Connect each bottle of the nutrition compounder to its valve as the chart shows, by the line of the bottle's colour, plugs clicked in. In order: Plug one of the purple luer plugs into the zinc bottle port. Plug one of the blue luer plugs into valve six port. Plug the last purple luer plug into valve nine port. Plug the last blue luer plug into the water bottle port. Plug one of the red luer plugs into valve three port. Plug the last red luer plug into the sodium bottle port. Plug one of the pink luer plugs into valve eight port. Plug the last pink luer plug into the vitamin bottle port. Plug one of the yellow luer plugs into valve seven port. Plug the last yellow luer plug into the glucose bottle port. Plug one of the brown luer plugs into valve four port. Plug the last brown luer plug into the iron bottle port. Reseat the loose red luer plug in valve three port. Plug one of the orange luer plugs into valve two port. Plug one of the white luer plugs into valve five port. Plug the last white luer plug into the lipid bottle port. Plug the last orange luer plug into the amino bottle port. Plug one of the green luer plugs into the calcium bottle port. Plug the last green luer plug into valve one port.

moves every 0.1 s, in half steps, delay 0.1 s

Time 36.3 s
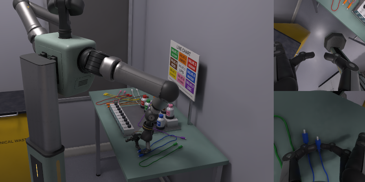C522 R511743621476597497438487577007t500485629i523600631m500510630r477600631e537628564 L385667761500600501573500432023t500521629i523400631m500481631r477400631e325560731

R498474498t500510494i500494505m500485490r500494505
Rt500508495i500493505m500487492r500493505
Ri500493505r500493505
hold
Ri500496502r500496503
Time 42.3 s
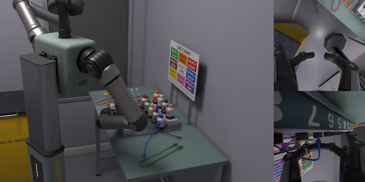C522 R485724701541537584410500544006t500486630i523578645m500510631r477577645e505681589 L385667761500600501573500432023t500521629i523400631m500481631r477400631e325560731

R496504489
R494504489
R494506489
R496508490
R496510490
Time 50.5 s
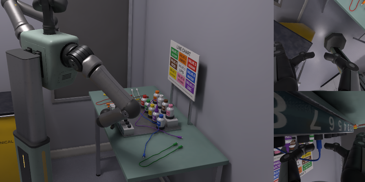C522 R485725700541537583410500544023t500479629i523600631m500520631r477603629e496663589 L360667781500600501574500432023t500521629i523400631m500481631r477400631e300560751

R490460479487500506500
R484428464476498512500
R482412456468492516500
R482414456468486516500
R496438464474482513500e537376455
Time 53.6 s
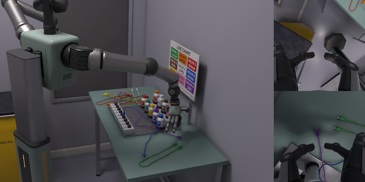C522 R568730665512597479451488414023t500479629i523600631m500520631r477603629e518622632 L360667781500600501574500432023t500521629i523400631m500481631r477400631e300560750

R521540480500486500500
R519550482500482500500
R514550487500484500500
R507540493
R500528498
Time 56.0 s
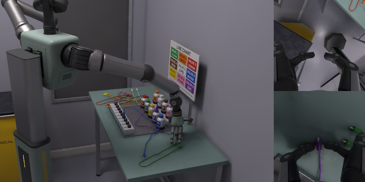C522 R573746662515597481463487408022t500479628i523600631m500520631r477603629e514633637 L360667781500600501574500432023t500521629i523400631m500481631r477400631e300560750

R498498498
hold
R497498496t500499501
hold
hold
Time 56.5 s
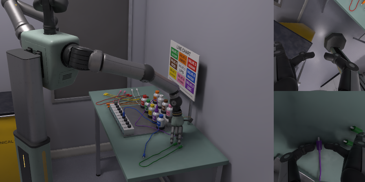C522 R573746662514597481463487408023t500479628i523600631m500520631r477603629e514633637 L360667781500600501574500432023t500521629i523400631m500481631r477400631e300560750

hold
R497502496t500500501i500503498m500499500
Rt500504501m500495500
R497502496t500504501
Rm500495500
Rt500503500m500495499
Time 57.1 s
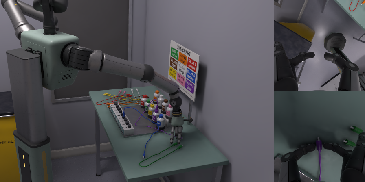C522 R573746662515597481463487408017t500481629i523602630m500516631r477603629e514633637 L360667781500600501574500432023t500521629i523400631m500481631r477400631e300560750

Rm500495500
Rt500503500m500495500
Rm500498500
R497492496t500504498i500498502m500491495r500499501
R497482496t500510494i500494505m500482487r500496504
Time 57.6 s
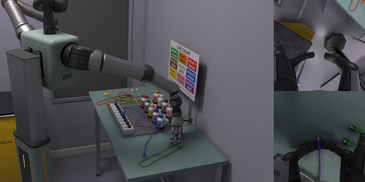C522 R572746662515597481463487408009t500485629i523603629m500512631r477603629e514633637 L360667781500600501574500432023t500521629i523400631m500481631r477400631e300560750

R497466496t500515489m500475480r500493506
R498456498t500513491i500494505m500479484r500492506
R498468498t500512494i500494505m500482489r500493505
R498488498t500508496i500494505m500487493r500494505
Rt500507496i500493505m500488493r500493504
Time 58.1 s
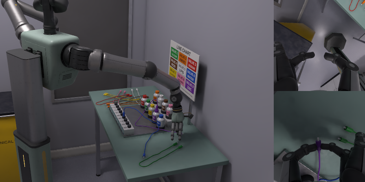C522 R572738662515597481463487408007t500486628i523596635m500510630r477594636e517627633 L360667781500600501574500432023t500521629i523400631m500481631r477400631e300560750

R498498498r500493504
Rr500493504
Ri500497502r500493504
R496494499502502502500i500496502r500493504
R486472498505512507500
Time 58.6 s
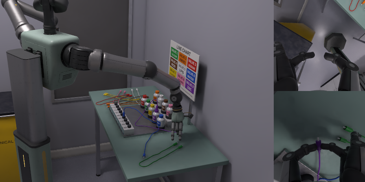C522 R572738662514597480463487408007t500486628i523589640m500510630r477585642e517627633 L360667781500600501574500432023t500521629i523400631m500481631r477400631e300560750

R474452501511524516500
R458452503516534524500t500508496i500497502m500486492r500498501
R440462502522544531500t500510494i500496502m500484490
R428468505528548530500t500511493m500481488
R422476506529548527500t500513492i500499500m500479486
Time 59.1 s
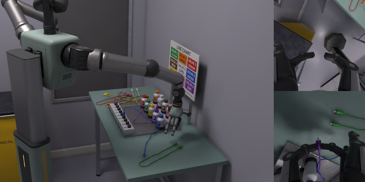C522 R563729663494599491443490419007t500486628i523583643m500510630r477579645e519622624 L360667781500600501574500432023t500521629i523400631m500481631r477400631e300560750

R418478506533550527500t500514490i500499500m500477483
R414480507534550522500t500516489i500498501m500475481
R412480507536548518500i500497501r500499500
R412482507539548515500t500517489i500497501m500474481
R410482508541550513500
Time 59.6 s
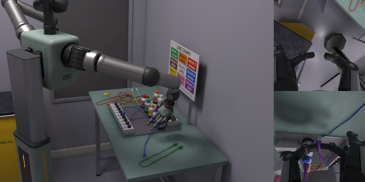C522 R538722666477592533412495454006t500486628i523579645m500510630r477578645e514621584 L360667781500600501574500432023t500521629i523400631m500481631r477400631e300560750

R408482510542550509500
R409484512541548505500
R406486510543550503500
R415488511542548499500
R419490510540548497500
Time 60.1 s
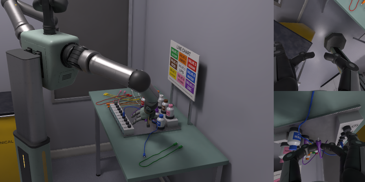C522 R516718670494574567400498493006t500486629i523578645m500510631r477578645e504616564 L360667781500600501574500432023t500521629i523400631m500481631r477400631e300560750

R428494508537546493500
R434500507535544490500
R446510505529538491500
R460524503519528493500e504592544
R472524503511518494500
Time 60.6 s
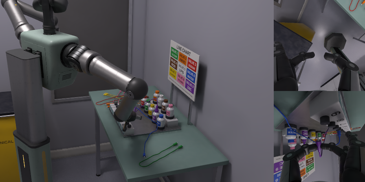C522 R499717673528548583405500532006t500486629i523578645m500510631r477578645e502628565 L360667781500600501574500432023t500521629i523400631m500481631r477400631e300560751

hold
R495504497t500515490m500476482r500499500
Rt500512493i500497501m500481488r500497501
Rt500508495m500486492r500496502
Ri500498501m500487492r500499501
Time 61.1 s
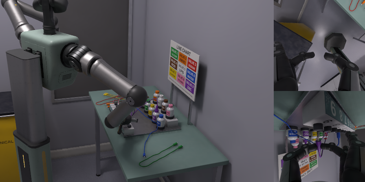C522 R496720673536544583408500540006t500486629i523576646m500510631r477576646e502637570 L360667781500600501574500432023t500521629i523400631m500481631r477400631e300560750

Ri500501500
Rr500502499
R500500498
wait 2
R498500498502500500500
R495506497511500496500
R495512495521500490500
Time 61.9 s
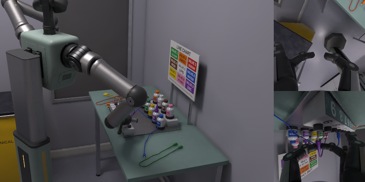C522 R496720673536543583408500540006t500486629i523577645m500510631r477577645e502638570 L360667781500600501574500432023t500521629i523400631m500481631r477400631e300560750

R495514495519500491500
R495514495511500494500
R497512496
R498510498
R497506496
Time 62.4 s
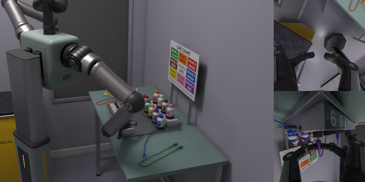C522 R495724672538531587408500540006t500486629i523577645m500510631r477577645e500646573 L360667781500600501574500432023t500521629i523400631m500481631r477400631e300560750

R497506492t500509495i500501500m500485491
R496506490t500511494m500483489
R496506490t500512492m500480486
R494506491494500503500t500514491m500478484
R494506491490500504500t500515490m500476482
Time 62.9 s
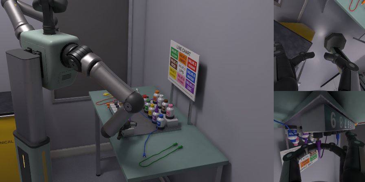C522 R495724672538530587408500540006t500486629i523578645m500510631r477577645e500647573 L360667781500600501574500432023t500521629i523400631m500481631r477400631e300560751

R496506489489500506500t500517488m500474479
R496508489487500506500
R496504490487500504500
R494504489487498504500
hold
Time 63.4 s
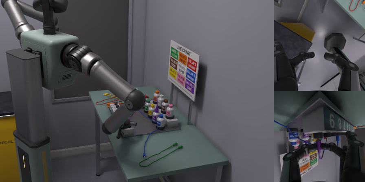C522 R495725671537539584408500540006t500486629i523578645m500510631r477577645e501643571 L360667781500600501574500432023t500521629i523400631m500481631r477400631e300560750

R496504489496500503500
hold
hold
R493504485
R493506483
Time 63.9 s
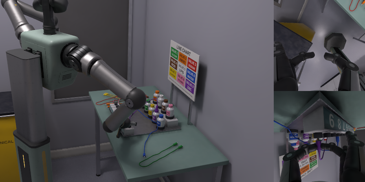C522 R494725671536542583408500540006t500486629i523578645m500510631r477577645e501641571 L360667781500600501574500432023t500521629i523400631m500481631r477400631e300560750

R493508485
R494510487
R496510490
R496512490
R496514490
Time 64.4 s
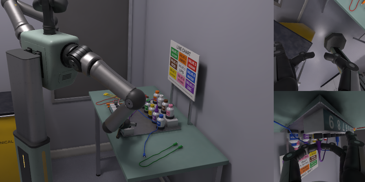C522 R494725671536542583408500540007t500486629i523578645m500510632r477577645e501642571 L360667781500600501574500432023t500521629i523400631m500481631r477400631e300560750

R496516489
R496516489
R496514489
R494514489
R494514489
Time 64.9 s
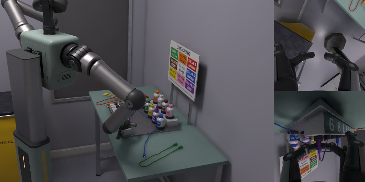C522 R494726671536542583408500540007t500486629i523578645m500510632r477577645e501643571 L360667781500600501574500432023t500521629i523400631m500481631r477400631e300560750

R496508489
R496502490
hold
hold
hold
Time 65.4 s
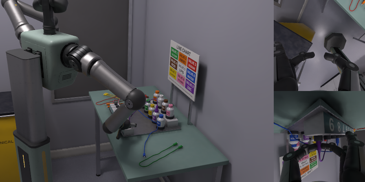C522 R494726671536542583408500540007t500486629i523578645m500510632r477577645e501642571 L360667781500600501574500432023t500521629i523400631m500481631r477400631e300560750

hold
R500498498500500500500
hold
hold
hold
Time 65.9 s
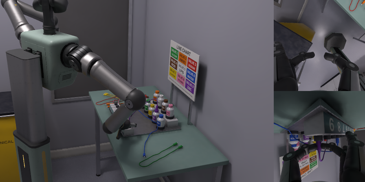C522 R494726671536542583408500540007t500486629i523578645m500510632r477577645e501642571 L360667781500600501574500432023t500521629i523400631m500481631r477400631e300560750

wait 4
Rt500516489m500474479
Rt500508495m500486491
Rt500499500m500499500
Rm500501500
Rt500499500
R500500500t500499500m500501500
Rt500498500m500501500
Rt500494500i500503499m500506500r500503499
Rt500490500i500513492m500510499r500513493
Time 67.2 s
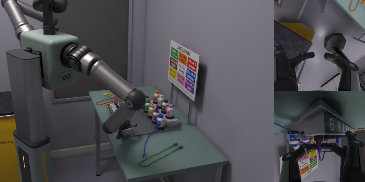C522 R494726671536542583408500540013t500483629i523579645m500513632r477578645e501642571 L360667781500600501574500432023t500521629i523400631m500481631r477400631e300560750

Rt500494499i500517489m500508498r500517491
Rt500498500i500517489m500504499r500516490
Rt500501500i500513491r500513491
Ri500508494m500499500r500508493
Ri500504496r500508493
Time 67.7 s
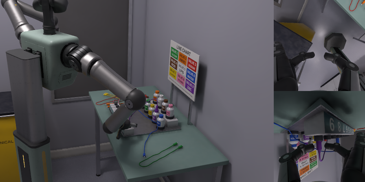C522 R494726671536542583408500540025t500478629i523599632m500520631r477597634e501642571 L360667781500600501574500432023t500521629i523400631m500481631r477400631e300560750

Ri500503497r500504497
Rr500504496
Rr500504496
Rr500502498
hold
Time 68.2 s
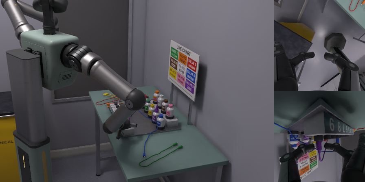C522 R494726671536542583408500540024t500478629i523602629m500520631r477602630e501642571 L360667781500600501574500432023t500521629i523400631m500481631r477400631e300560750

hold
R500498500498500500500
R502498500 B499501500
R506498501 B497502500
R509500503 B495502500
R511498502 B493503500
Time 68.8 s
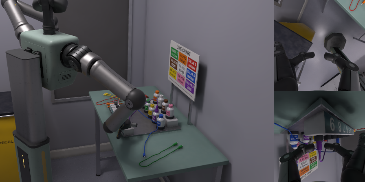C522 R495726671536543583408500540024t500478629i523602629m500520631r477602629e500641571 L359667781500600501574500432023t500521629i523400631m500481631r477400631e299560750

R517498503 B491505500
R521498504 B490506500
R521498506 B489506500
R526498508 B488506500
R528498509 B487507500
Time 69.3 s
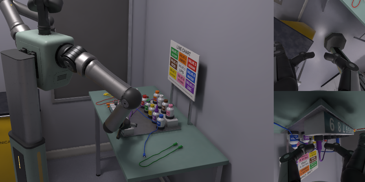C522 R494726671536543583408500540024t500478629i523602629m500520631r477602629e496640569 L353667779500600501574500432023t500521629i523400631m500481631r477400631e294560748

R528498509 B487508500
R528500507 B486508500
R526498508 B487507500
R526498510 B487507500
R528500507 B487507500
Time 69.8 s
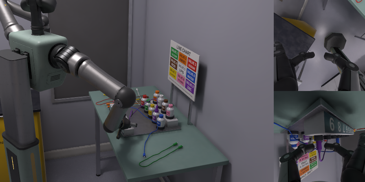C522 R494726671536543583408500539024t500478629i523602629m500520631r477602629e489638567 L345667776500600501574500432023t500521629i523400631m500481631r477400631e286560746

R525500506 B488506500
R521498506 B490505500
R517498505 B492505500
R515500503 B493504500
R511498502 B494503500
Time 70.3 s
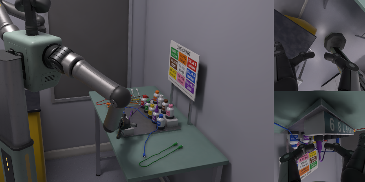C522 R494727671536543583408500539024t500478629i523602629m500520631r477602629e484637566 L339667774500600501574500432023t500521629i523400631m500481631r477400631e280560744

R506498501 B496502500
hold
hold
hold
hold
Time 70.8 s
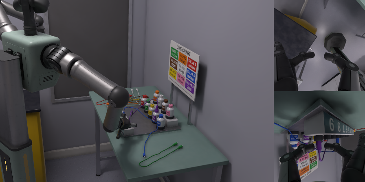C522 R494726671536543583408500540024t500478629i523602629m500520631r477602629e482637565 L338667773500600501574500432023t500521629i523400631m500481631r477400631e278560743

hold
hold
hold
hold
R500496498498500500500
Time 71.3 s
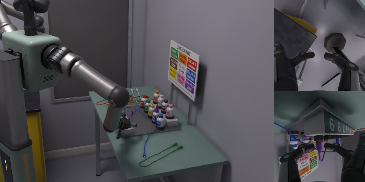C522 R494726671536543583408500540024t500478629i523602629m500520631r477602629e482637565 L338667773500600501574500432023t500521629i523400631m500481631r477400631e278560743

R496478490483500507500
R493458483468500514500
R491452481462500517500
R489454486461500519500
R491456485461500519500
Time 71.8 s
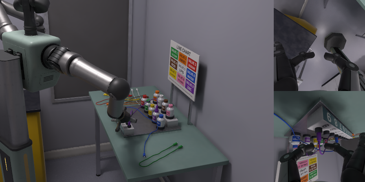C522 R493719668530564570408500539024t500478629i523602629m500520631r477602629e482625559 L338667773500600501574500432023t500521629i523400631m500481631r477400631e278560743

R493450481460498517500
R492446475460496517500
R497452462460494517500
R517472434455484520500
R535498413454474524500
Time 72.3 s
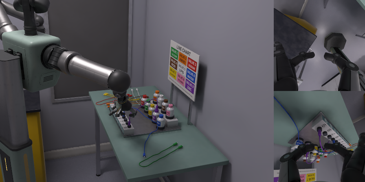C522 R491708659515589543406500535024t500478629i523602629m500520631r477602629e483615558 L338667773500600501574500432023t500521629i523400631m500481631r477400631e278560743

R548522404457474524500
R556538405459476519500
R559546406460478517500
R557550411462478515500
R552552416461480511500e529526560
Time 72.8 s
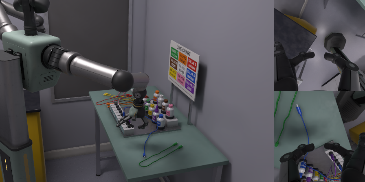C522 R507718631491600504401491512024t500478629i523602629m500520631r477602629e487618565 L338667773500600501574500432023t500521629i523400631m500481631r477400631e278560743

R546552425463482509500
R537552445470484505500
R520546464480490503500
R507526483488496502500
R501506496
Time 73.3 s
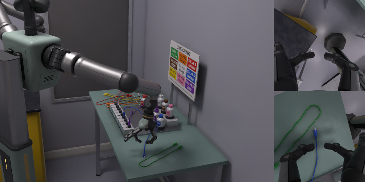C522 R515730617486597480401486503024t500478629i523602629m500520631r477602629e492624578 L338667773500600501574500432023t500521629i523400631m500481631r477400631e278560743

hold
hold
hold
R498498500
hold
R498498500
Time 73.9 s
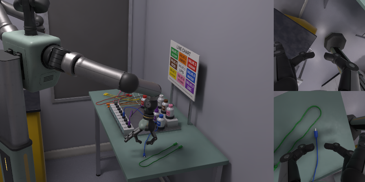C522 R515730617487597479401487503024t500478629i523602629m500520631r477602629e492624578 L338667773500600501574500432023t500521629i523400631m500481631r477400631e278560743

hold
hold
R500518486
R501538473500502498500
R501550473
R502552479502502498500
